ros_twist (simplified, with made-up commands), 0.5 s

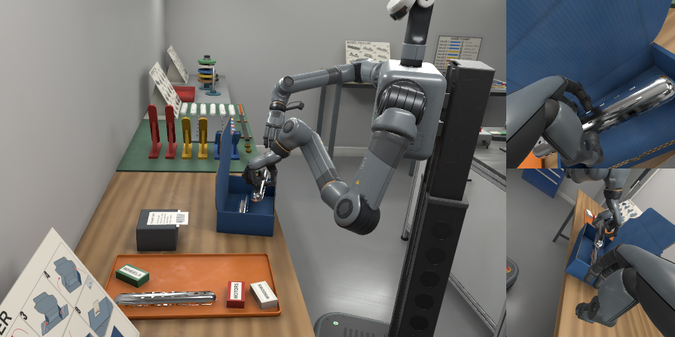R 472 -214 153, 0 14 -99, -3 99 14, 35, tips 17 21 124, 26 72 125, 6 72 124, -15 72 121. L 454 110 116, -2 -1 -100, -96 -28 3, 18, tips 17 -22 108, 26 -68 109, 6 -45 64, -14 -43 56. Base. Camera 173 1364 693, 22 -90 -37, -97 -26 5

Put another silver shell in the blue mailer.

right_twist: {linear: {x: 0.000, y: 0.000, z: 0.000}, angular: {x: 0.00, y: 0.00, z: 0.00}}
right_gripper: {position: 0.035}
right_thumb: {thumb_x: 0.000, thumb_y: 0.000, thumb_z: 0.000}
right_index: {index_x: 0.000, index_y: 0.000, index_z: 0.000}
right_middle: {middle_x: 0.000, middle_y: 0.000, middle_z: 0.000}
right_ring: {ring_x: 0.000, ring_y: 0.000, ring_z: 0.000}
left_twist: {linear: {x: 0.006, y: -0.042, z: -0.002}, angular: {x: 0.00, y: -0.03, z: 0.05}}
left_gripper: {position: 0.003}
left_thumb: {thumb_x: 0.000, thumb_y: 0.000, thumb_z: 0.000}
left_index: {index_x: 0.000, index_y: 0.000, index_z: 0.000}
left_middle: {middle_x: 0.000, middle_y: 0.000, middle_z: 0.000}
left_ring: {ring_x: 0.000, ring_y: 0.000, ring_z: 0.000}
cmd_vel: {linear: {x: 0.000, y: 0.000}, angular: {z: 0.000}}
